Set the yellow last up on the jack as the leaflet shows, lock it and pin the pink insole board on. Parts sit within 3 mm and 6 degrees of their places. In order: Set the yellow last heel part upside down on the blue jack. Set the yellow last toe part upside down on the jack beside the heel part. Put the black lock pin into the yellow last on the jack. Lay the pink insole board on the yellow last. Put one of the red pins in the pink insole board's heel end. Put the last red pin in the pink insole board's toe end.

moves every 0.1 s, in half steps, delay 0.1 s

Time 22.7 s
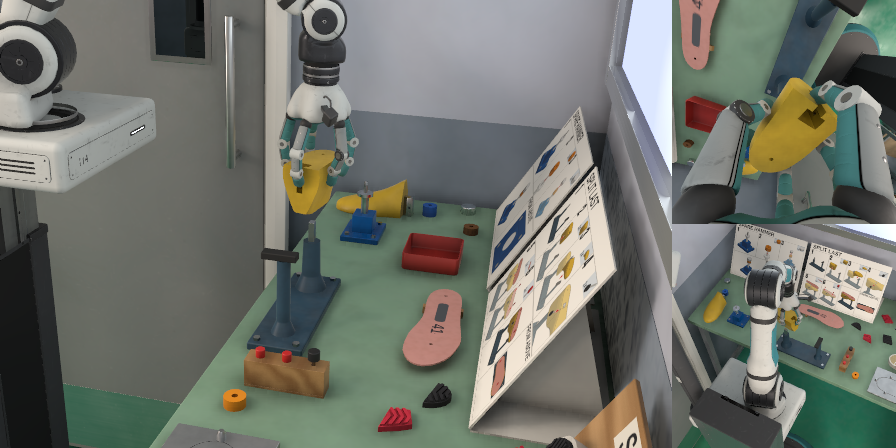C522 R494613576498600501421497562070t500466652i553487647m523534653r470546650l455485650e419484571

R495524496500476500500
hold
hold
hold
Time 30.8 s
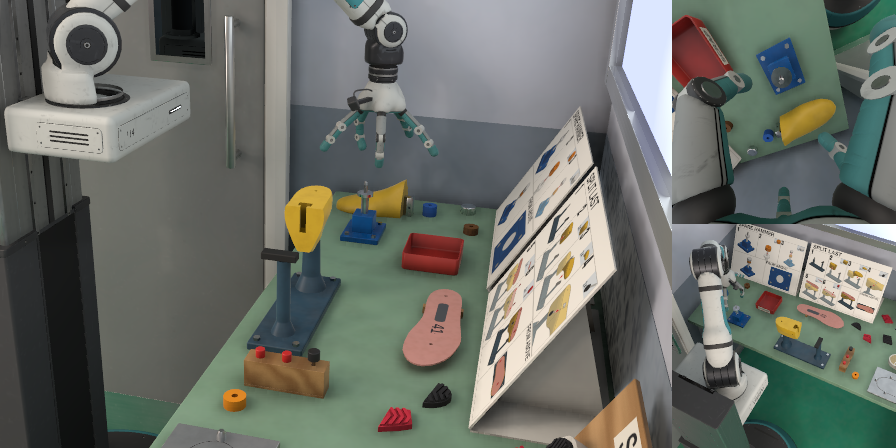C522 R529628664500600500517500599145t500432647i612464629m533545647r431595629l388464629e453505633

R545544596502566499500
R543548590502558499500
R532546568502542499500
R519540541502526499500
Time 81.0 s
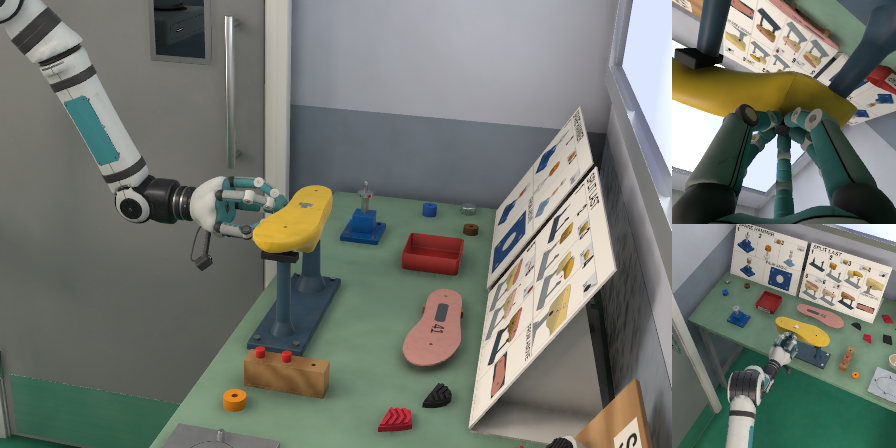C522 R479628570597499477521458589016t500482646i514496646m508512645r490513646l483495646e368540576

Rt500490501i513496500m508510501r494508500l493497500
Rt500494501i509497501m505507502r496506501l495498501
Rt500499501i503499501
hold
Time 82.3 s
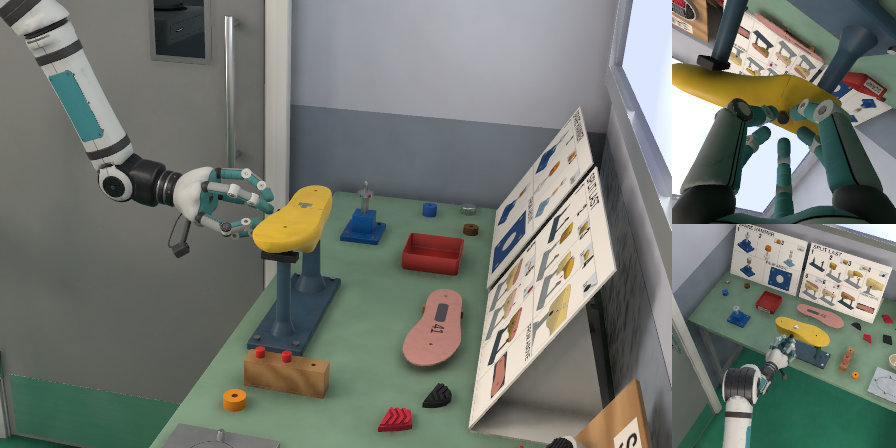C522 R471628570594524476533458585035t500475646i524492647m515521647r485521647l476492647e361524577

R476478487525522551500
R481480487526526541500
R486482488526528531500
R488482486526532521500
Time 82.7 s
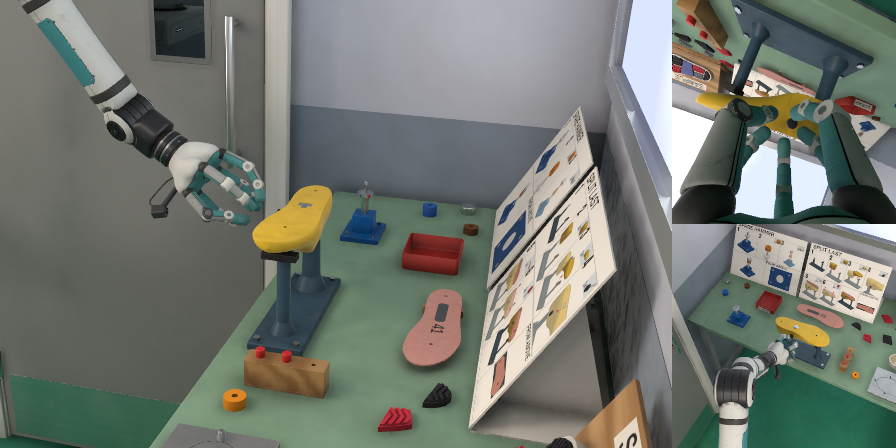C522 R466625568577556469559457568035t500475646i524492647m515521647r485521647l476492647e353511576

R488484486523534516500
R488484486522534514500
R490484485521534512500
R491484484522536514500
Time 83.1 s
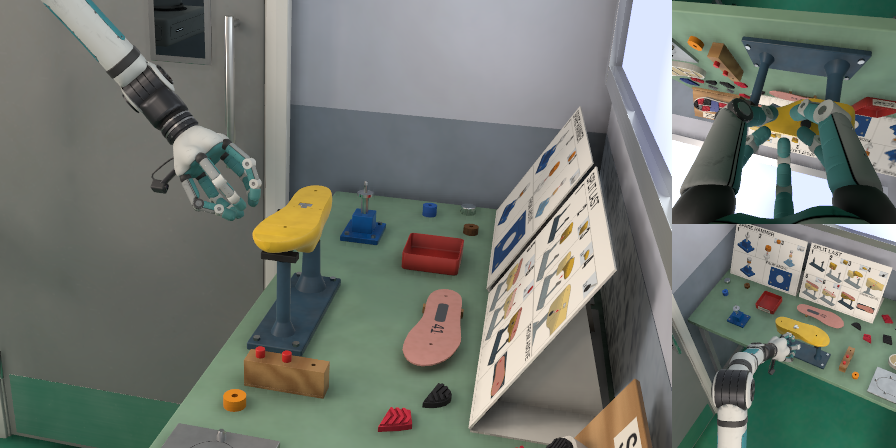C522 R464622565564568463576454546035t500475646i524492647m515521647r485521647l476492647e352509576

R490484482525536515500
R490484482529536517500
R492484481533536519500
R492482481536534521500
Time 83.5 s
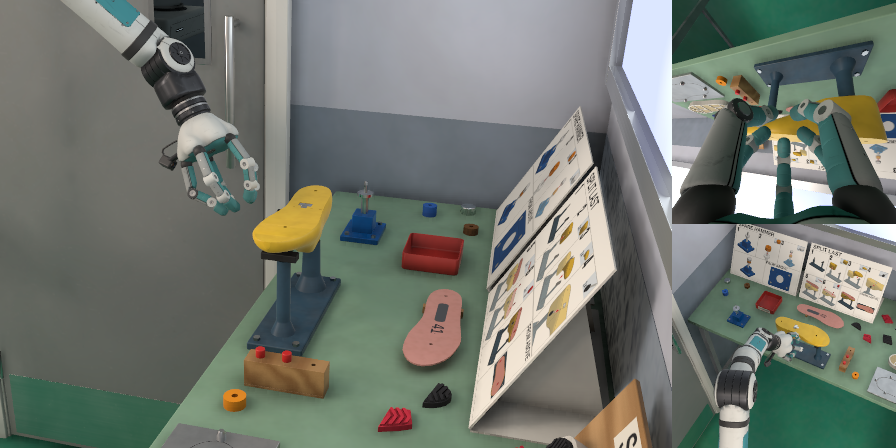C522 R462619561542583464590459511035t500475646i524492647m515521647r485521647l476492647e352509573

R494482480539530521500
R492480479543528524500
R493476473549526529500
R497470471547522533500
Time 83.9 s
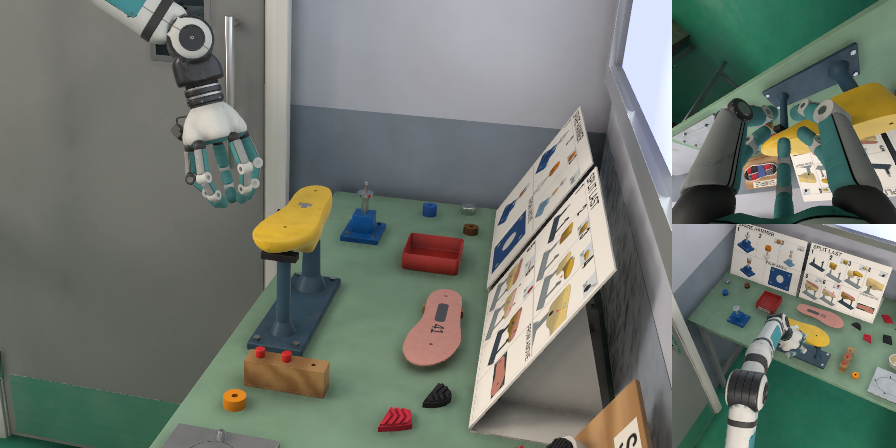C522 R461616558524595482595473484035t500475646i524492647m515521647r485521647l476492647e354511567

R503468473532514532500
R505472482515508529500
R500484490505504518500
R497494495
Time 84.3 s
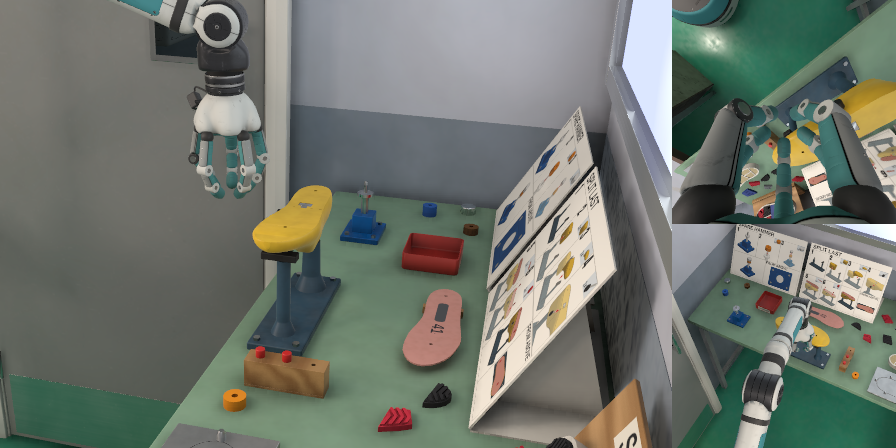C522 R461610554502600500596498472035t500475646i524492647m515521647r485521647l476492647e360521560

hold
hold
hold
hold
hold
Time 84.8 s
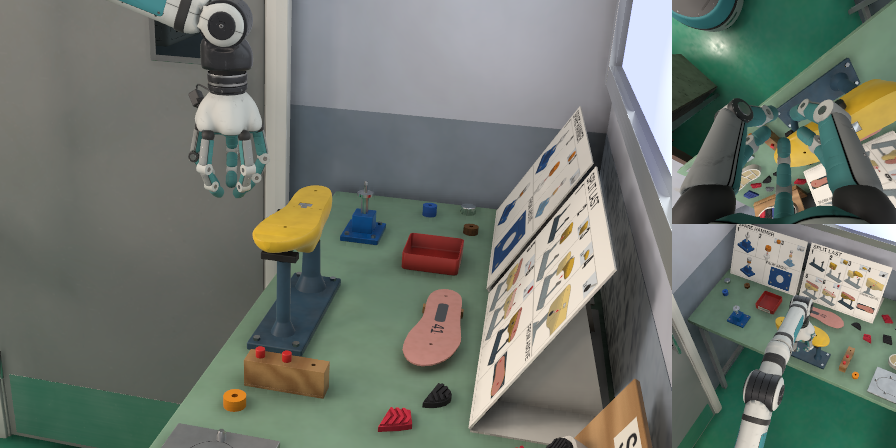C522 R461610554500600500596500472035t500475646i524492647m515521647r485521647l476492647e361523559

R496500498
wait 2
Rt500498500i502499500m502502500r499502500l498500500
Rt500485500i507498499m505506499r496506499l492498499
Rt500475504i507498499m510513504r490513504
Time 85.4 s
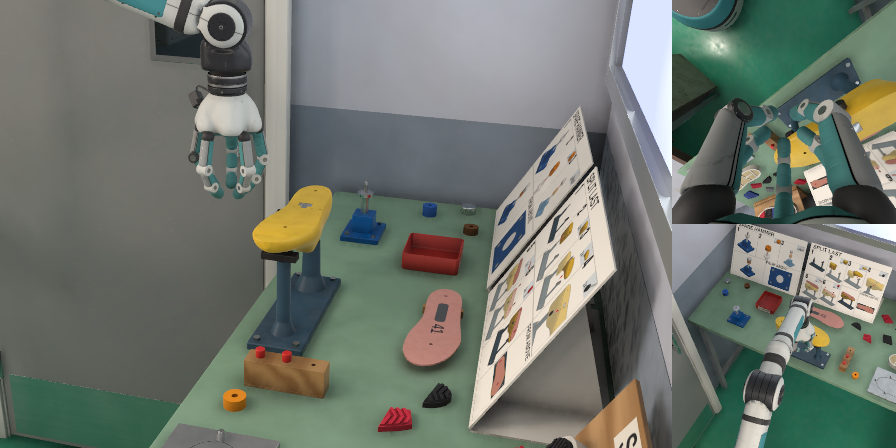C522 R461611554500600500596500472036t500474647i525492647m515521647r485521647l475492647e361523559

Rt500474504i508497500m510513504r490513504l492497500
Rt500474501i510497501m510513503r490513503l490496501
Rt500473499i511496501m510514502r490514502l489496501
Rt500473497i511496501m510514501r490514501l489497501
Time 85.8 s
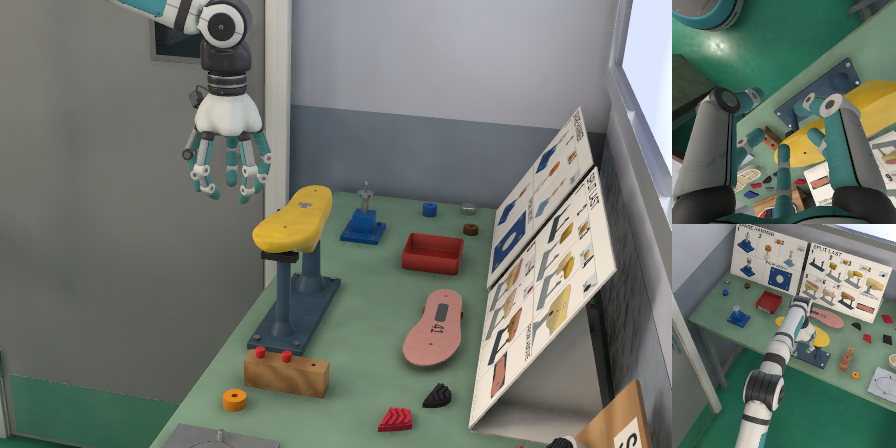C522 R461611554500600500596500472076t500446650i533489646m525534650r475534650l467489646e361523559

Rt500474494i511496500m510514500r490514500l489497500
Rt500474491i511497500m510514499r490514499l490497500
Rt500475489m510514498r490514498
Rt500481491m510514497r490514497
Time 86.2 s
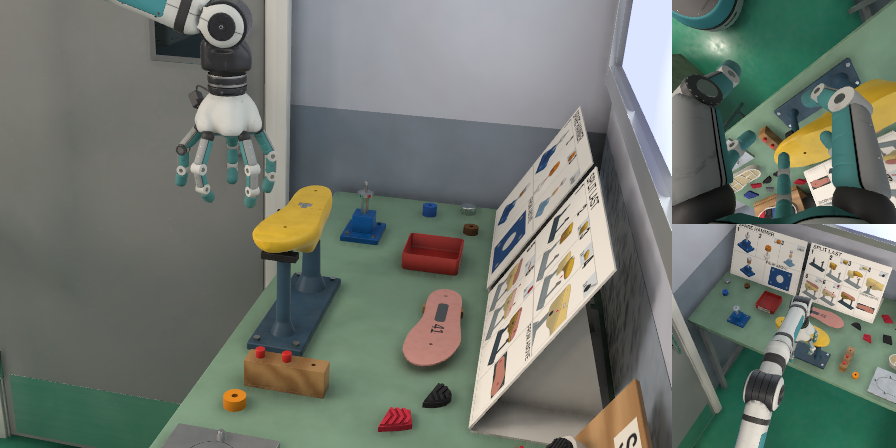C522 R461611554500600500596500472132t500408643i547485647m538552651r462552651l453485647e361523559

Rt500487493i502499500m510514496r490514496
Rt500491496m508511497r492512497
Rt500493497r494509498
Rt500494496r496506498
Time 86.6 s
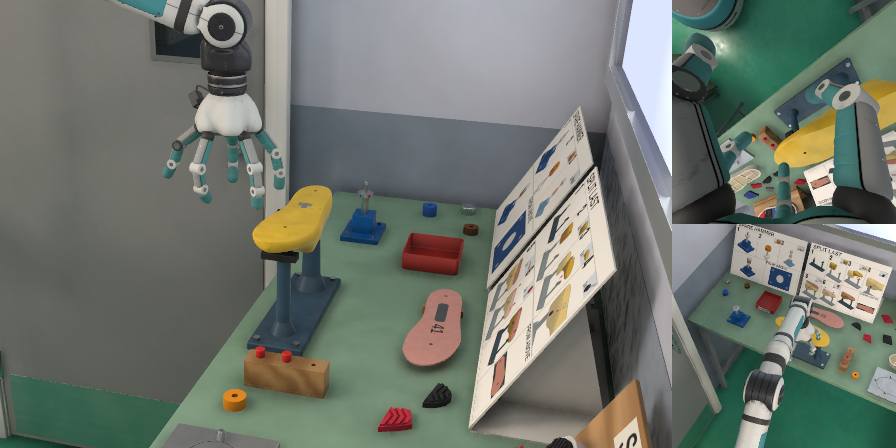C522 R461611554500600500596500472158t500390634i550484647m549568647r451568647l450484647e361523559

Rt500493495r496506498
R497496499t500493494r496505498
Rt500496496
Rt500498498
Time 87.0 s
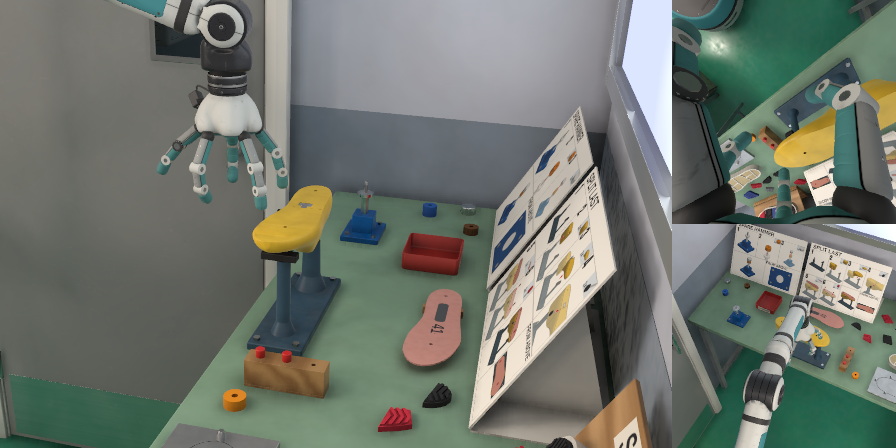C522 R461610554500600500596500472158t500382628i550484647m551569647r446575645l450484647e361523559

hold
hold
R496498498 B502501500
B506502500
B512504500
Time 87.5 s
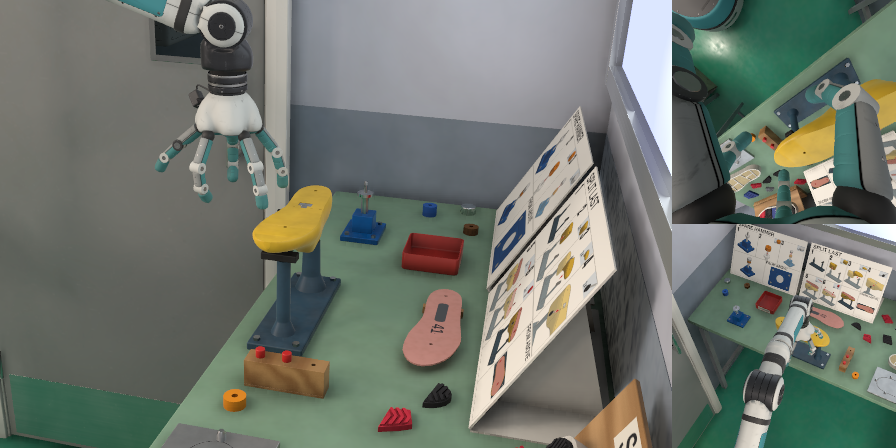C522 R461610554501600500596499472158t500381627i550484647m551569647r445576645l450484647e363523559

B519507500
B526510500
B531512500
B536513500
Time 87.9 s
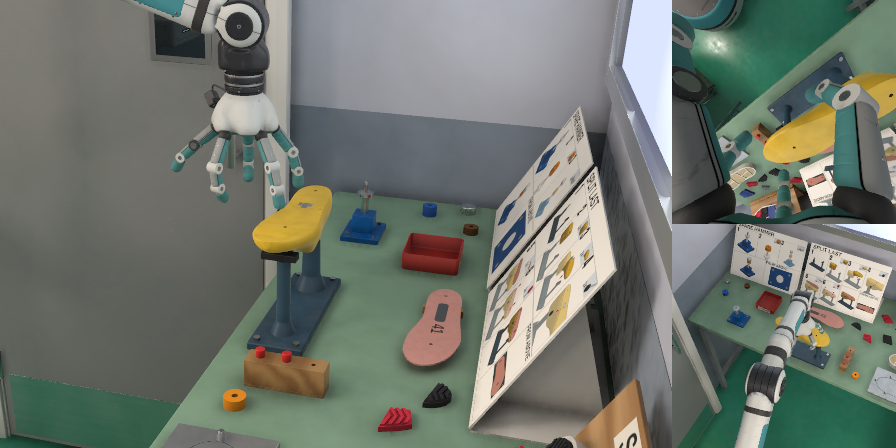C522 R471610555501600500596499472158t500381627i550484647m551569647r445576645l450484647e374524561

B540515500
B543516500
B546517499
B548517499
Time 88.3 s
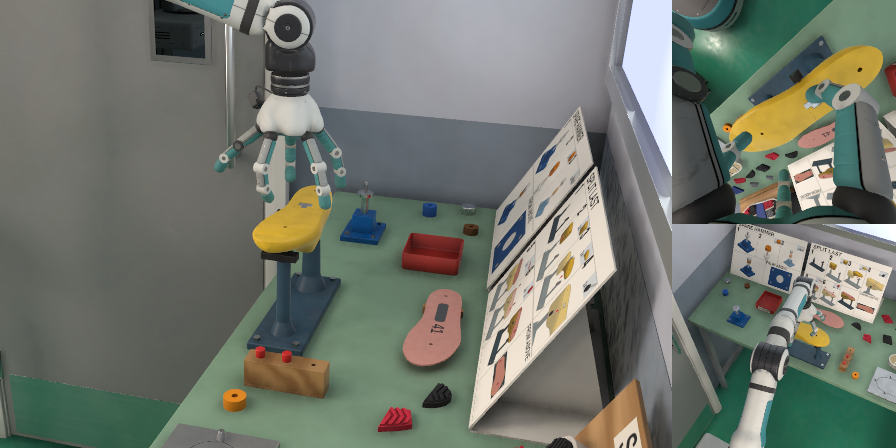C522 R490611557500600500596500472158t500381627i550484647m551569647r445576645l450484647e393523562

B548518500
B547518500
B546517500
B544516500
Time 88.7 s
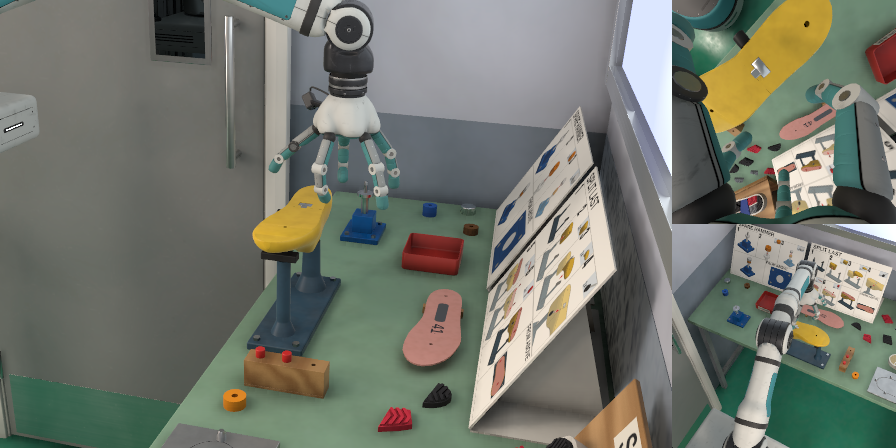C522 R509611559500600500596500472158t500381627i550484647m551569647r445576645l450484647e409523564

B540515500
B536513499
B532512500
B526510500
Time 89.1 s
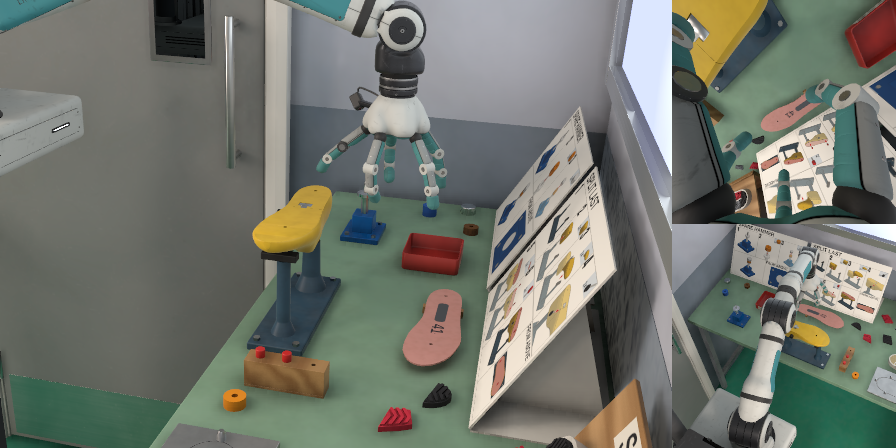C522 R530610560500600500596500471158t500381627i550484647m551569647r445576645l450484647e431523566

B520507500
B513505500
B507503500
hold
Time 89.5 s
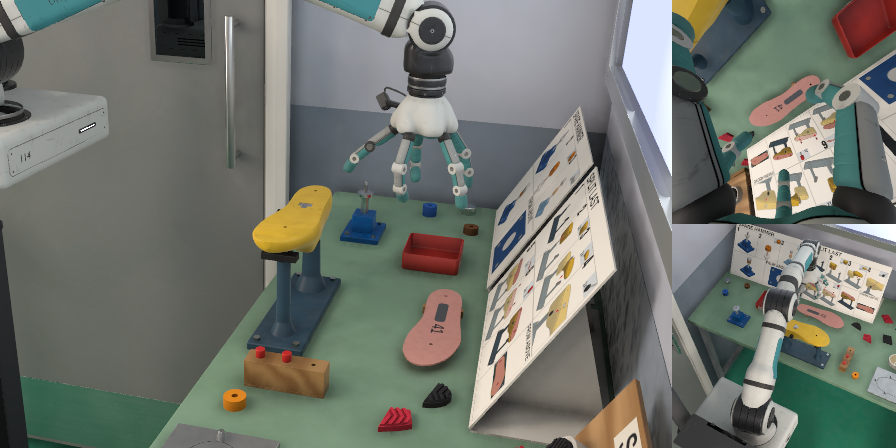C522 R538610561500600500596500472158t500381627i550484647m551569647r445576645l450484647e438522567

hold
hold
hold
hold
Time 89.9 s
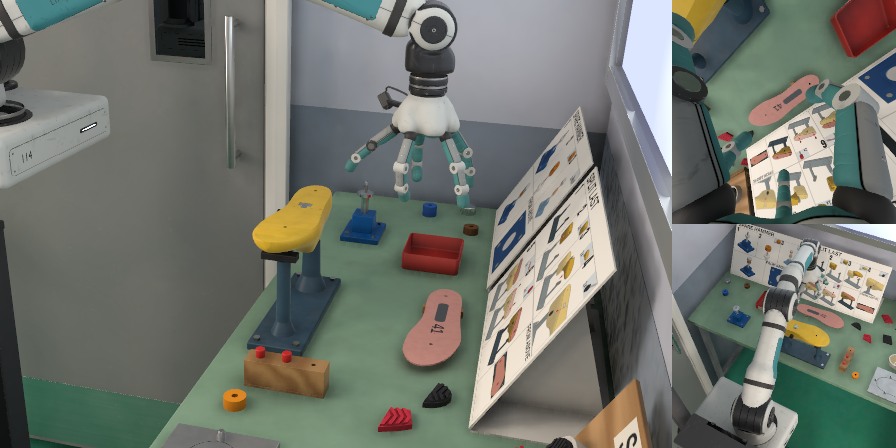C522 R538610561500600500596500471158t500381627i550484647m551569647r445576645l450484647e438523567

hold
hold
R499520498
R503546498
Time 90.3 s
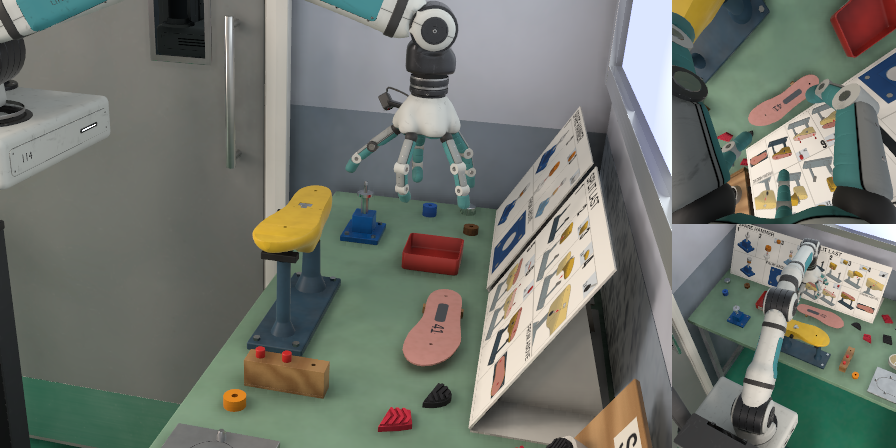C522 R538612561501600500596499471158t500381627i550484647m551569647r445576645l450484647e439524567

R508576497
R512596496
R511610495
R511610495500498500500
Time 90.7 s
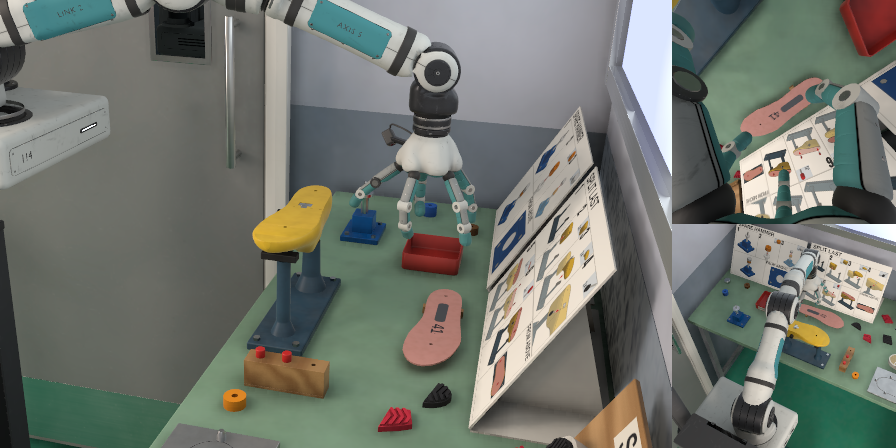C522 R541629561500600500596500471158t500381627i550484647m551569647r445576645l450484647e443532567

R512608496
R512604496
R508584497
R503558498
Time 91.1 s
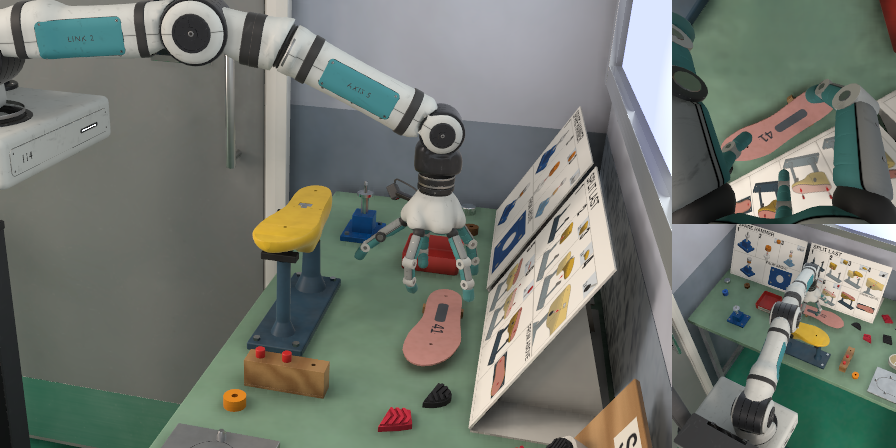C522 R544652560499600500596501472158t500381627i550484647m551569647r445576645l450484647e448552566

R502526499
hold
hold
R496498498
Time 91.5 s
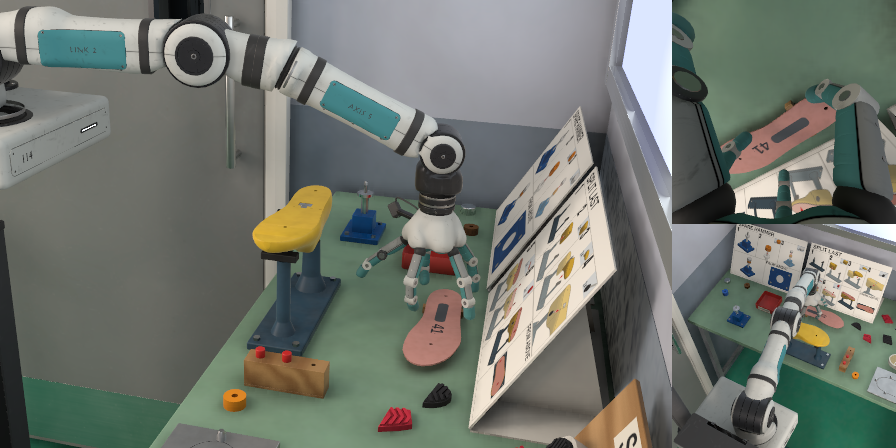C522 R544658560500600500596500472158t500381627i550484647m551569647r445576645l450484647e449560566

R496502498
R496516498
R496530498501500497500
R496534498
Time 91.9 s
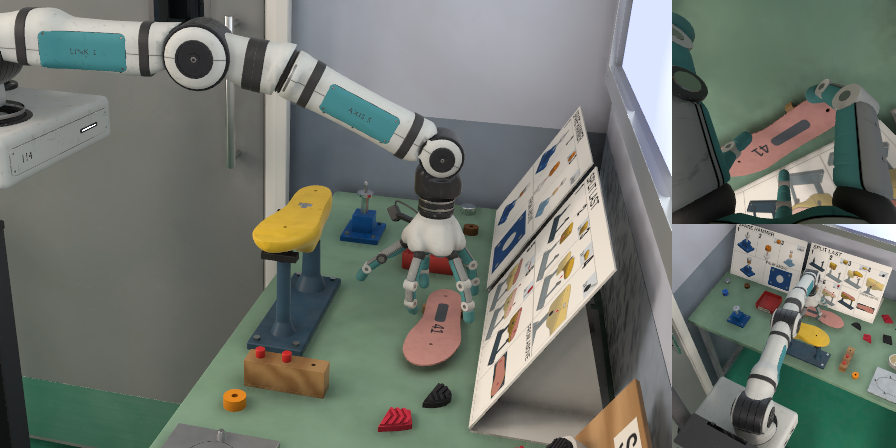C522 R544661560500600500596500472158t500381627i550484647m551569647r445576645l450484647e449561566

R497528499
R497514499
hold
hold
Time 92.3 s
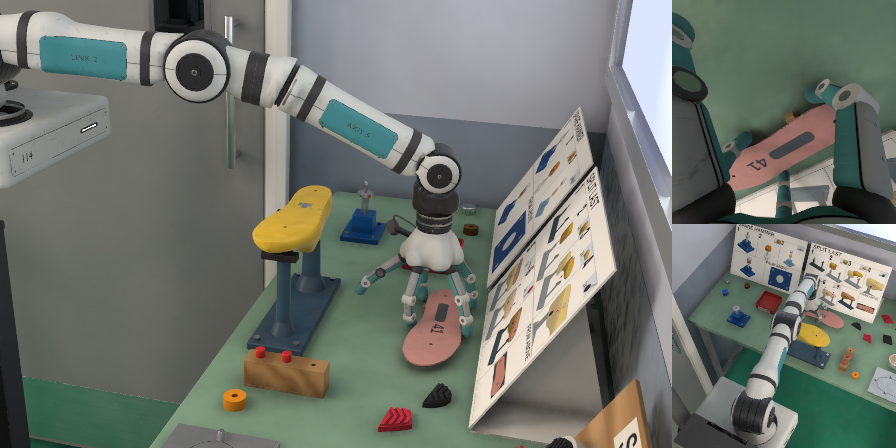C522 R544666560501600500596499472158t500381627i550484647m551569647r445576645l450484647e449566566

hold
Rm498497500r503496501
Rm492489503r504494502
Rm491488503r504494502
Rm492489503r504494502
Rm494492501r504495501
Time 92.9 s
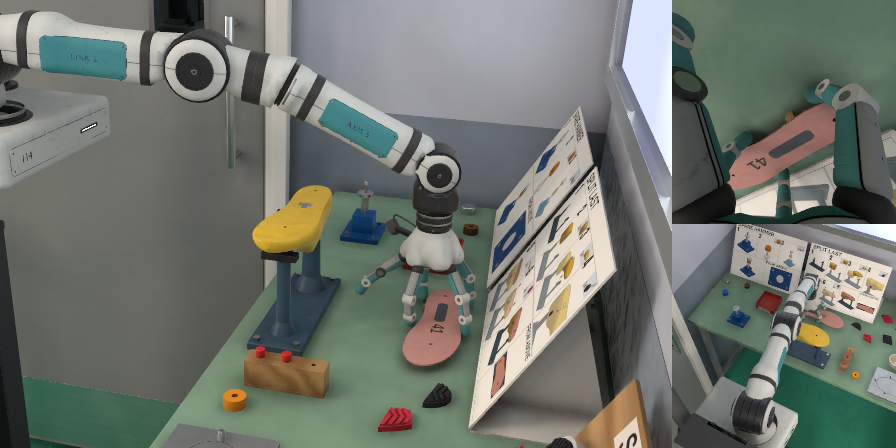C522 R545666560501600500596499472158t500381627i550484647m545561649r448571646l450484647e449566566

Rm496494500r504495501l499500500
Rm497496499r504494501
Ri501501500m497496499r504493501l498502500
Ri501502500m496496499r504492501
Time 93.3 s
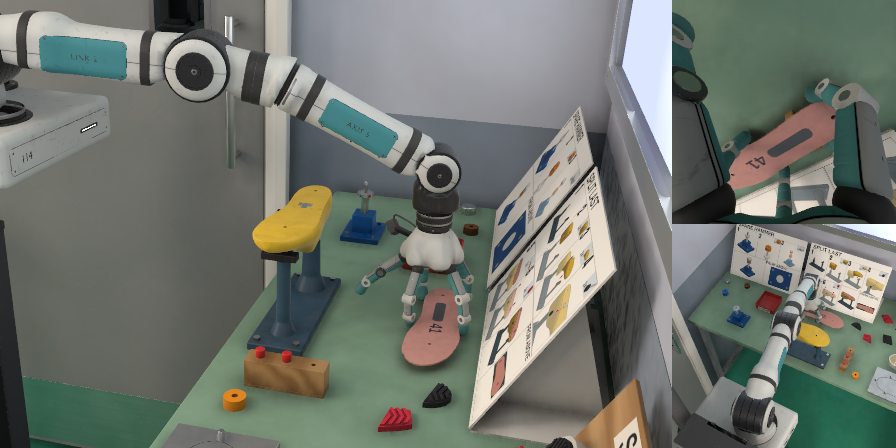C522 R545666560501600500596499472158t500381627i550483647m539554649r452566647l449482647e449566566

Ri501503499m495494499r504491501l499504499
Ri501504499m495493499r505490501l500506499
Ri501505499m495491499r505489501l502507499
R496494498
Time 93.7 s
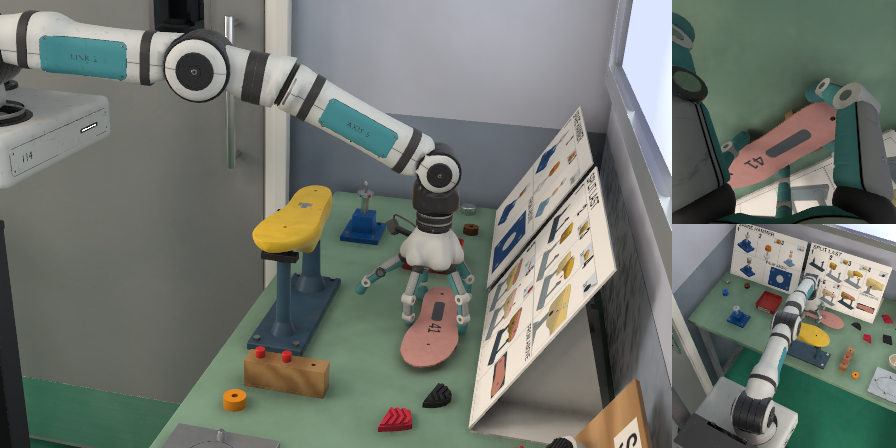C522 R544666560501600500596499472157t500381627i551483646m536551648r455563647l448482646e449566566

R494478499
R494454499
R496424501i498497501m499499499l502502501
R491400501i496494502m499500498l503504501
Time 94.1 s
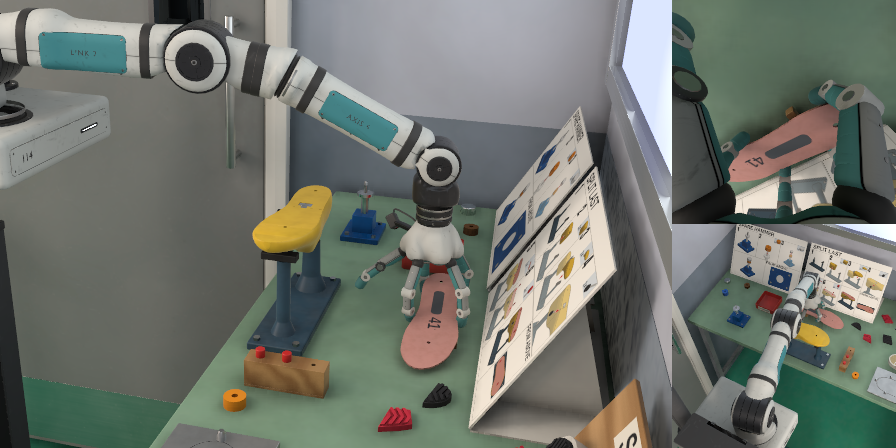C522 R544659560501600500596499472151t500381627i552486646m533545648r457562647l448482646e448556566

R485390503i495492502l504506501
R480390502i495494502l504510501
R475392503i499500500r502493501l504513500
R471394503498500501500i502504499m501500501r502493500l504513498
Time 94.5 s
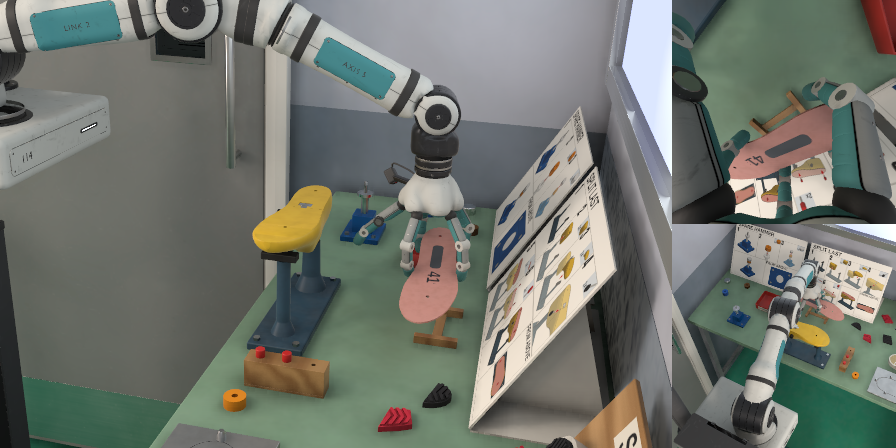C522 R542640561502600500596499472149t500381627i548479648m532544646r458561647l450481648e445540566

R465396505
R460396506
R454398508
R448402509499500503500
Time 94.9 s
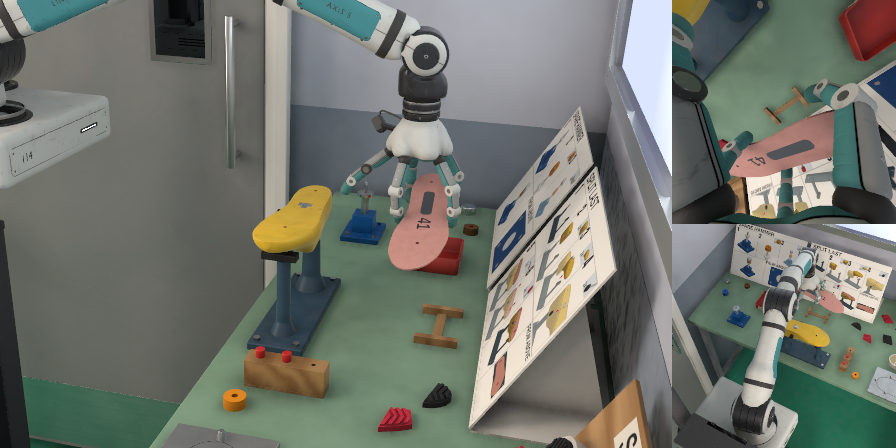C522 R534615563502600499596498472151t500381627i550482647m533545647r459564646l452484647e435517568

R444406510
R436410510
R428416511
R421426513
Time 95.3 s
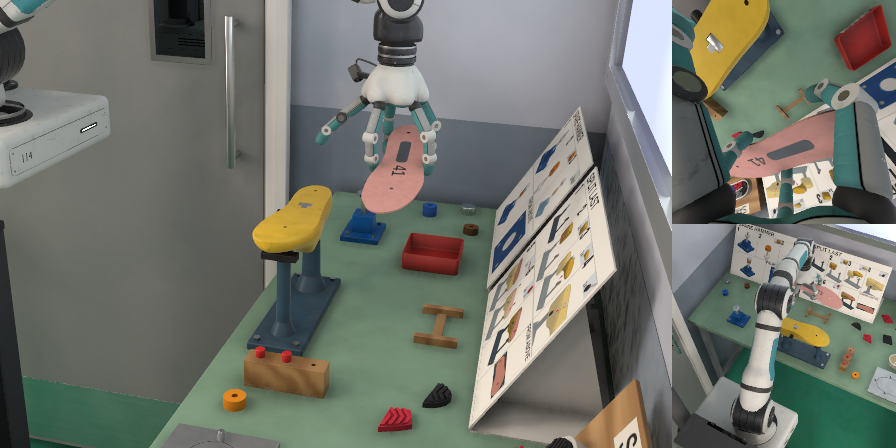C522 R524597565501600499596499472151t500381627i550482647m533545647r459564646l452484647e425504569

R411442516
R405460517
R404494516499500503500
R408530515
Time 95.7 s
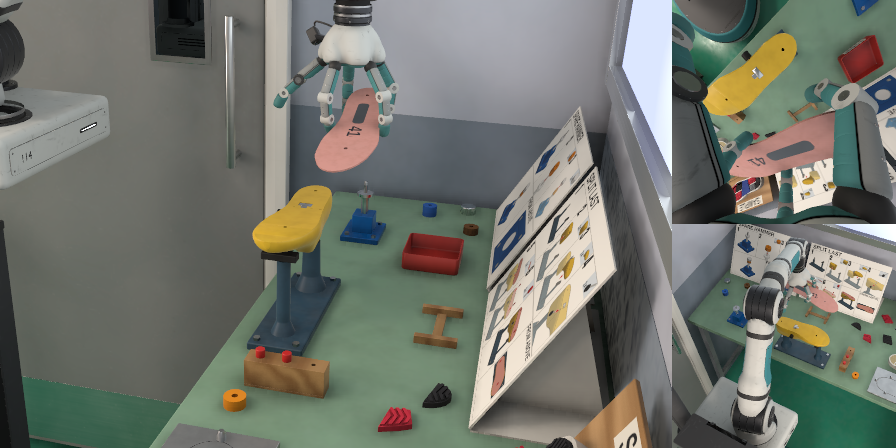C522 R503584569501600499596499472151t500381627i550482647m533545647r459564646l452484647e404487571

R426564513
R447584508
R465598502
R477600502
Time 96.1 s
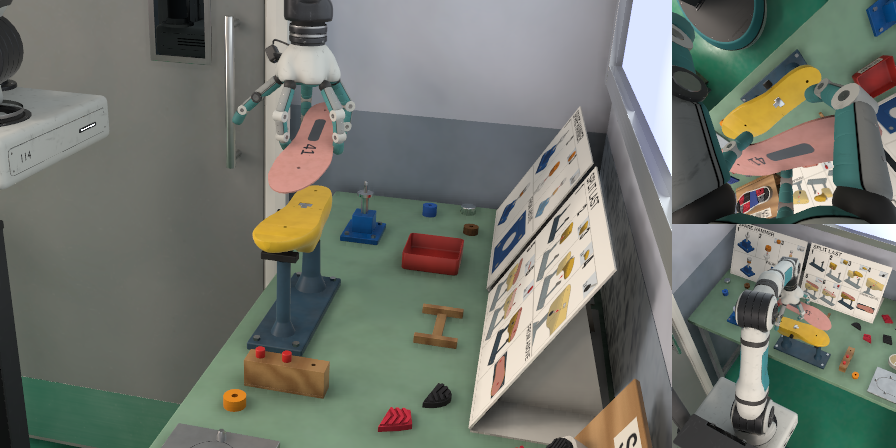C522 R489600572500600499596500472151t500381627i550482647m533545647r459564646l452484647e401486572

R486586500
R492562498
R496532498
hold
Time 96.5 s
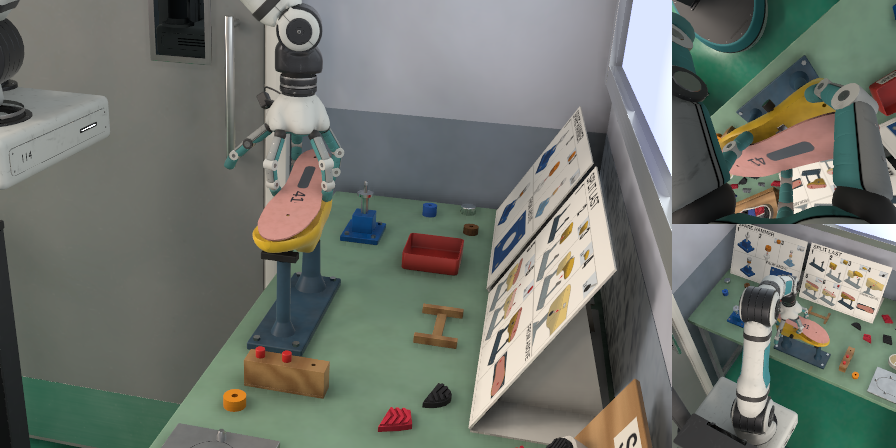C522 R487617572499600499596500472151t500381627i550482647m533545647r459564646l452484647e408490572

hold
hold
R497498499i512497500m508512500l497499500
Ri516496500m509513500l495498500
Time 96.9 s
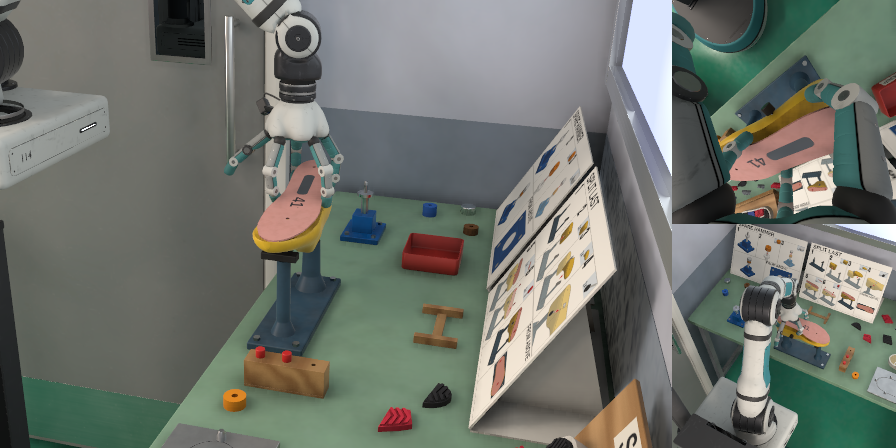C522 R487617572500600499596500472151t500381627i550482647m533545647r459564646l451484647e408490572

Rl494498500
Rm506508500l496502500
Rm505507500r502494500l500506500
Rm504506500l504510500
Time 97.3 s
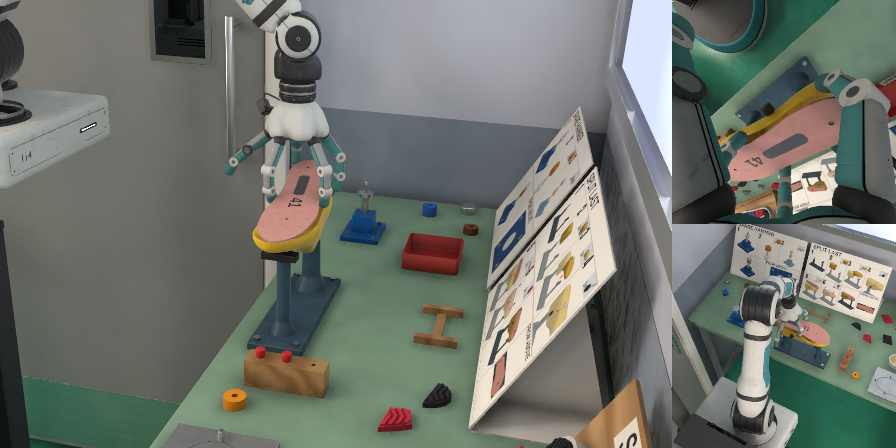C522 R487617572500600499596500472158t500381627i565478647m543559647r459560647l445479647e408490572

Rm504506500l508513499
hold
hold
R499498498500502500500
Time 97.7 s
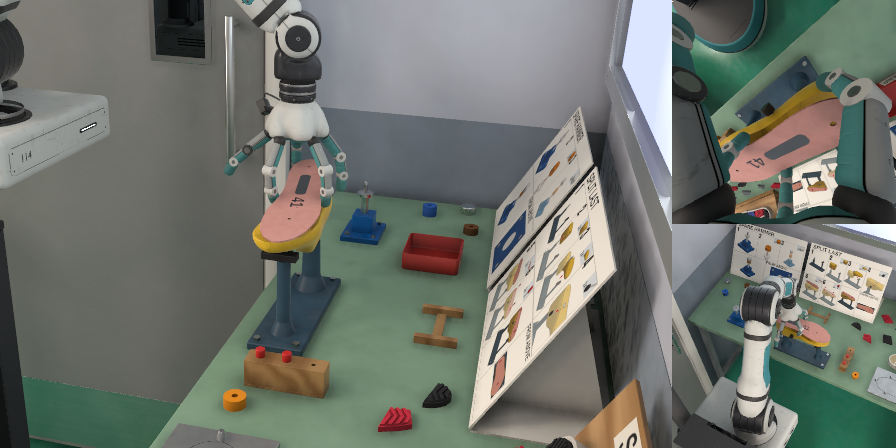C522 R487617572500600499596500472158t500381627i566478647m547565647r461562646l449484647e408490572

R501502497500506500500m502502500l501500500
R502504499500506500500
R502504499500506500500
R502502499500508500500l500504500
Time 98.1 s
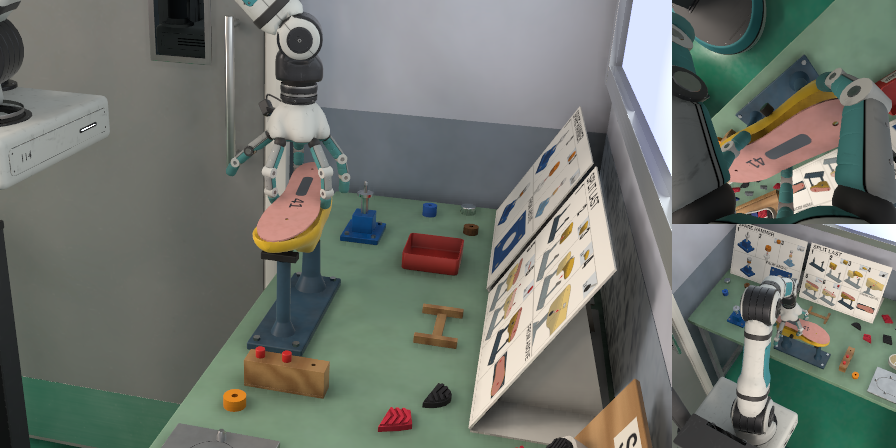C522 R487618572499600499595500469158t500381627i566478647m549567647r461560646l450481647e409490572

R503502498499508498500r501494500l500507500
R503502498499506498500r502494500l500511499
R502504499500506500500
R501506497500506500500
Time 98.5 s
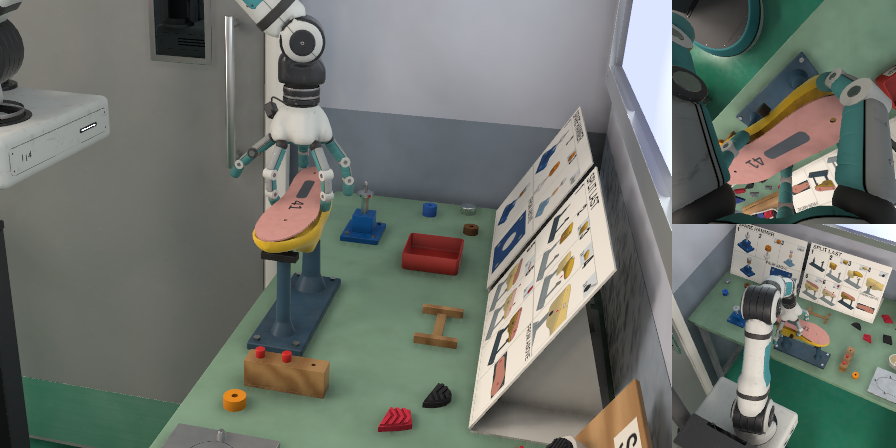C522 R488619572500600498593500464158t500381627i566478647m549568647r461560646l448482647e410491572

R499506498
R499504498i501501500l503500500
R499506498i501502500l505501501
R499508498i500504500l507501501
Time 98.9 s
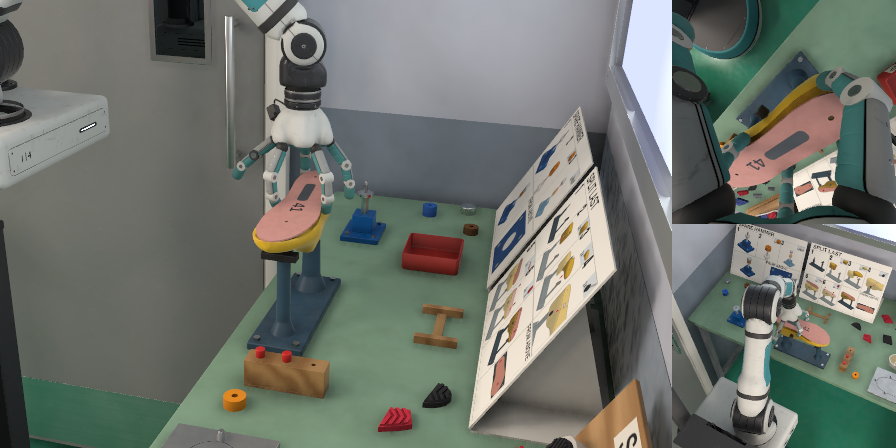C522 R489620572500600499592500462158t500381627i566477647m549568647r462561645l447483646e411492572

R498508497i498505500r501494500l508505500
R496506498500502500500i496506500l506508499
R496506498i494507500l503511498
R498506497
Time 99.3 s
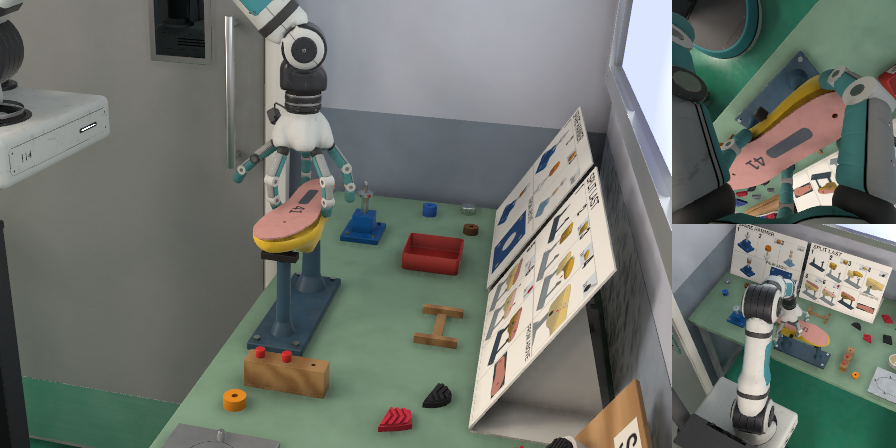C522 R489621572500600499592500462158t500381627i568478646m549568647r463561645l453481647e412492572

hold
Ri497500502l492501500
Ri495500503l489502501
Ri493500503l486503501
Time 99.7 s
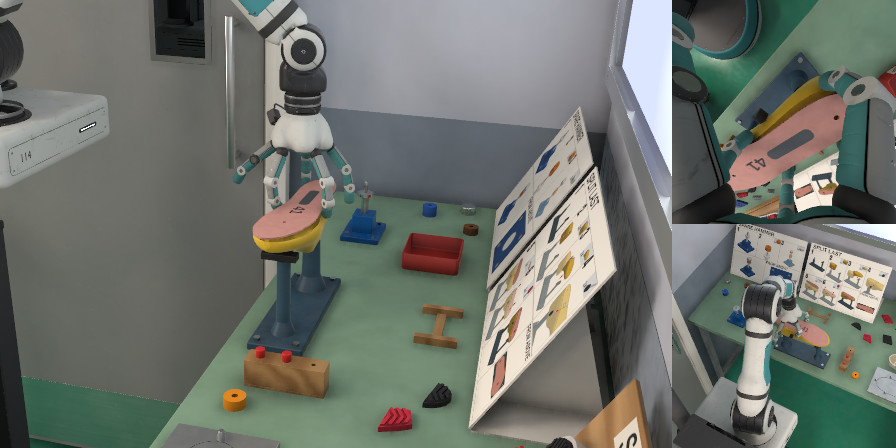C522 R489622572500600499592500462158t500381627i568477646m549568647r463562644l451482646e412493572

Ri491503502l488506500
Ri491506501l493509500
Ri493508500r502494500l499511499
Ri504501501r498503501l487503499
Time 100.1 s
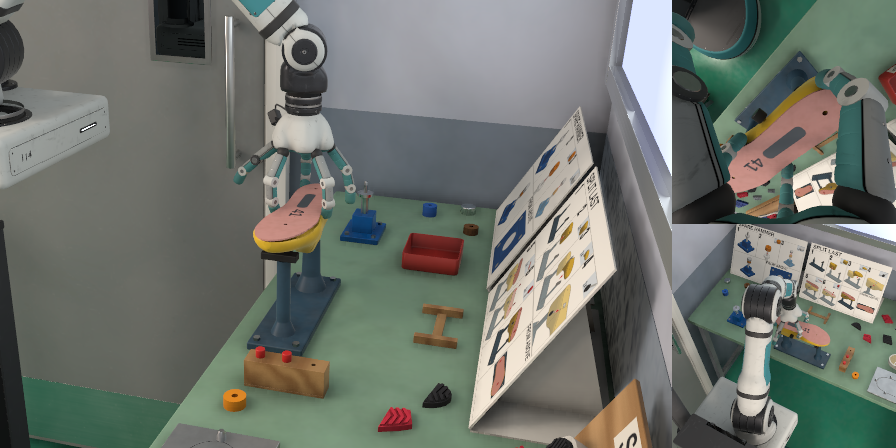C522 R489622572500600498592500461158t500381627i566477648m549568647r462562644l443482647e412493572

R497502495i504500501l483500499
Ri503498501r499499503l483498499
Ri505496500r498498503l484496498
Ri506494499r497497502l491495498
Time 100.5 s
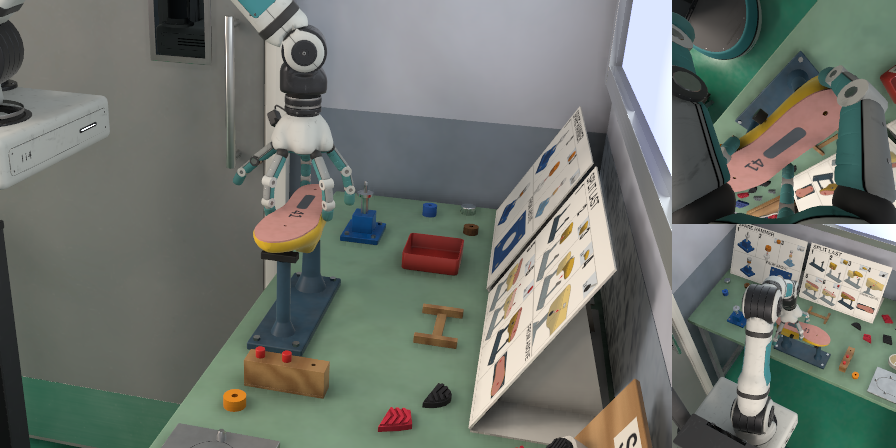C522 R489622572499600498592500461158t500381627i571475649m549568647r461565646l427479646e412493572

Ri506496499r495500501l500496500
Ri506498499r493504499l513498501
Ri503500500r492508498l513502502
Ri502501500r492512496l508503501
